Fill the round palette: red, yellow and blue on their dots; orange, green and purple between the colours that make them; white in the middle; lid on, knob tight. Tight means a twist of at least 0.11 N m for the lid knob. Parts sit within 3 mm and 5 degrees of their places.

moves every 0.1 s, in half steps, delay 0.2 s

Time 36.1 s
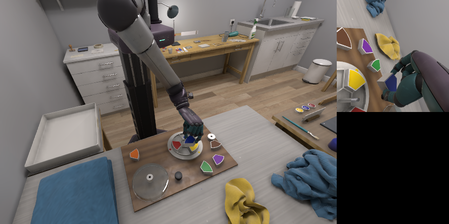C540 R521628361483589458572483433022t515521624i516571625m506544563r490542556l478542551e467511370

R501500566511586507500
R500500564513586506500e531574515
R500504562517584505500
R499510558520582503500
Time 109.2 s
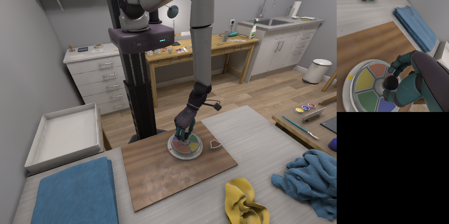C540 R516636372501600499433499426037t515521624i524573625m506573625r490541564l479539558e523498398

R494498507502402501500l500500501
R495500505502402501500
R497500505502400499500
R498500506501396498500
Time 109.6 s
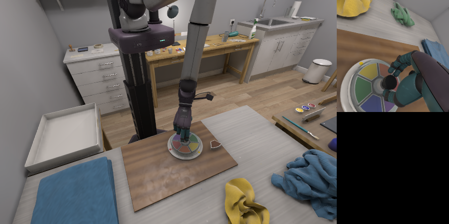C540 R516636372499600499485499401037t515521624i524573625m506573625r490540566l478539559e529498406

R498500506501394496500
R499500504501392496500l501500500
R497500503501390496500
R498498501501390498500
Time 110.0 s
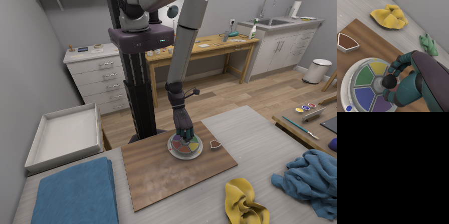C540 R516636373499600499541500409037t515521624i524573625m506573625r490540566l478539559e521499397

R496498501501390498500
R496498499501392498500
R494498498501390498500e467508475
R495498497501386498500
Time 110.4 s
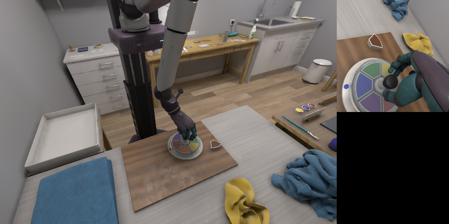C540 R516636373499600499585500448037t515521624i524573625m506573625r490540566l479539559e512499389

R496500499502378501500e510524503
R496500499502370501500
R496500499502362501500
R494498498502358501500
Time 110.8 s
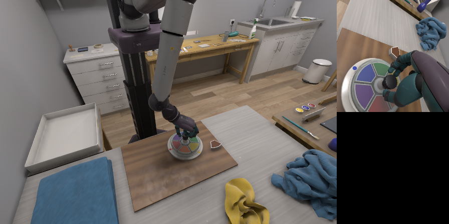C540 R516636373500600499600500509037t515521624i524573625m506573625r490540566l479539559e509501386

R494498498502358501500
R496498499501358502500
R498498499501358502500t500504500i499498500m500497499r500500499
R498498499499364502500i500496500m500495500r500499500
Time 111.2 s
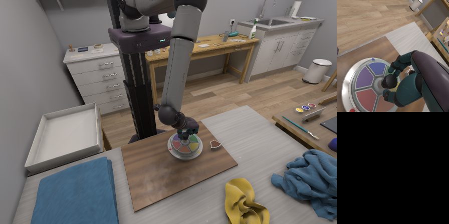C540 R516636373501600499565500576037t515521624i524573625m506573625r490540566l479539559e515508390

R500498500500400500500t500503500i500497500m500497500r500499500
Rt500505500i500498500m500498500r500500499l500500499
Rt500503500i500496500m500496500r500501500l500500501
R498500499502500501500m500495500
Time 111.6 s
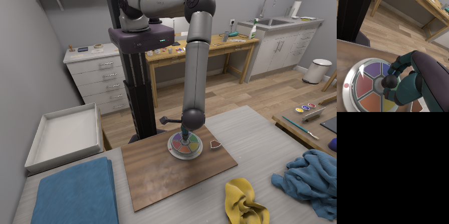C540 R516636372500600499503501600030t515524624i524569625m506569625r490540566l479539559e524514397

R498500501500540500500t500498500i500496500m501500500r500500501l500500501
R498500501500584500500t500505499i499499500m500498499l500500499
R496500499500618500500t501512498i499497499m500496498r500500497l500500497
R496500499500636500500t501515497i499496499m499494498l501500497
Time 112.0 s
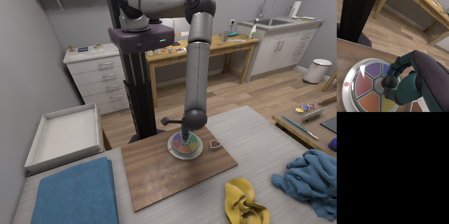C540 R516636373500600500509500600028t515524624i524567625m507568626r490540566l479539560e524515398

R498498499501642498500t501511498i500497499m500496499
R498498501501642498500t501511497i499495498m500494498r500500497l501501497
R498498501501642498500t501512497i499494499
R498498501500640500500t501514496i499494498m500493497r500500497
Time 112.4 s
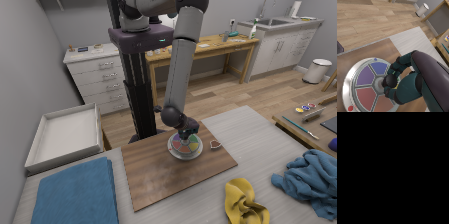C540 R516636372500600500573500568026t515527624i524568625m506568625r490540563l479539557e517509391

R498498501500636500500r500500497l500500498
R498498501500630500500l500500498e478472490
R498498501500622500500m499494498r500501497l500500498
R497498503500616500500
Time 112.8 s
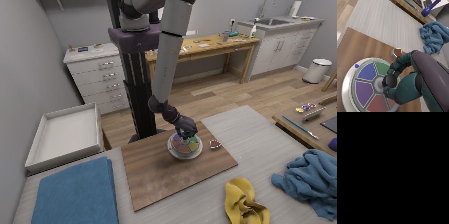C540 R516636373500600500600500499025t516527624i524567625m507567625r490540560l479540554e508502386

R498498501498612501500i499495499l500501498
R498498501498612501500r499501498
R498498501498612501500e562498547
R498498501498612501500
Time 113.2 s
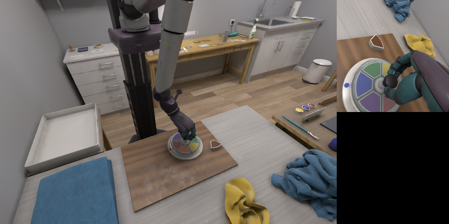C540 R516636373500600501579500438025t515527624i524567625m506567625r490541557l479541552e509499386

R498498501498610501500
R498498499498606501500
R498498499498602499500
R498498499498600499500
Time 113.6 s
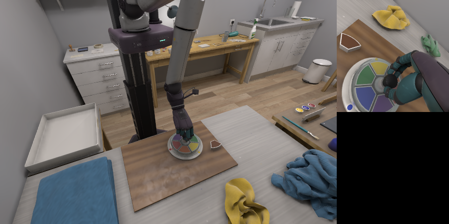C540 R516636373500600500529500404025t516527624i524567625m506567625r490542556l478541551e518498394

R498498499498596499500
R498498499498594499500e531498539
R500498500498596499500e490498489
R500498500500602500500
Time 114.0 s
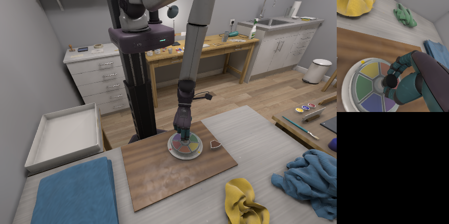C540 R516636373500600500475500403025t516527624i524567625m506567625r490542556l478541551e527498404

R498498499502616501500
R498498499502628501500
R498498499502638501500
R496498501504642501500
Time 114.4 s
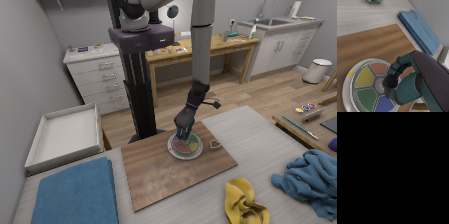C540 R516636373501600498426499433025t514527624i524567625m506567625r490542556l478541551e524498400

R496498501504644499500
R498498501504636499500
R498498499502600499500
hold
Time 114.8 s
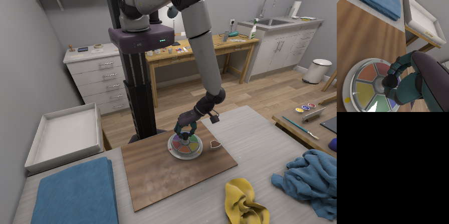C540 R516636373500600499400500504025t515527624i524567625m506567625r490542556l478541551e513503388

hold
R498498501
R498498501500502500500
hold
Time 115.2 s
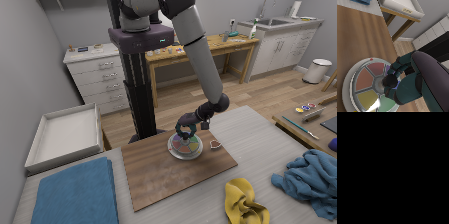C540 R516636372500600500407500536025t515527624i524567625m506567625r490542556l478541551e506507383

Rt501511498i499495499m500495499r500501500
Rt500504500i500498500m500498500
Rt500499500i500501500m500501500r500499500
Rt500497500i500503500m500503500r500499500
R498500501500494500500t500496500i500504500m500504500
R498500501500456500500t500497500e530488520
R498498501500414500500t500497500r500500502l500499501
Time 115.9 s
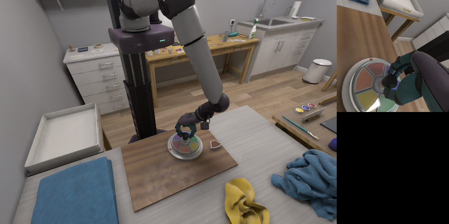C540 R516636373500600500407500537030t515525624i524569625m506569625r490541556l478541551e505507383

R499498502500380500500i500501500m500501500r500499504l500499503
R498498501500366500500t500498500i500501500r500499503l500499503
R498498501499360502500r500499506l501499506e575458569
R499498504499360502500m501501500
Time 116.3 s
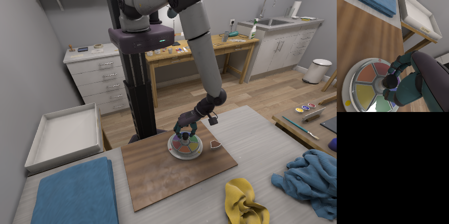C540 R516637372500600500400500493035t515522624i524572625m506572625r490541559l478540553e511504387

R499498504499366502500r500500504l500500503
R499496504500374500500r500500502l500500502e579486593
R497496505502386501500r500500502
R494498507502396501500
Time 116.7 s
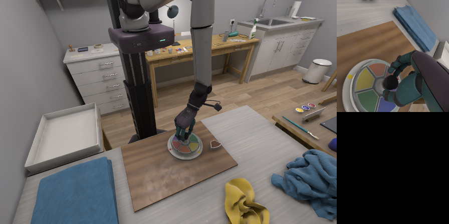C540 R517637372500600499433499426037t515521624i524573625m507573626r490540564l478540558e523498398

R492498506502402501500
R494500507502404501500
R497500505502402499500
R499500504501398498500
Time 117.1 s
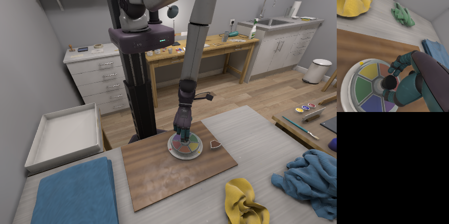C540 R516636372499600499485499401037t515521624i524573625m507573626r490540566l478539559e529498406

R499500504501394498500l500500501
R499500504501392496500
R497500503501390496500
R498500501501390496500
